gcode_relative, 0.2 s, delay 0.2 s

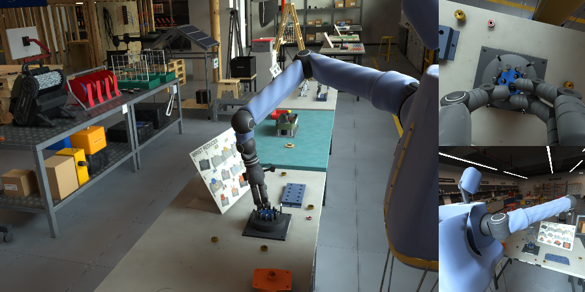R 596 -288 97, -28 -1 -96, -16 99 3, 4, tips 0 -15 158, 15 13 160, -15 9 160. Base. Camera 282 1133 871, 31 -89 -33, -95 -31 -5

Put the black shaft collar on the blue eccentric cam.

G91 G1 X-0.1 Y0.3 Z0.2 A0.0 B0.0 C0.0 S1.6
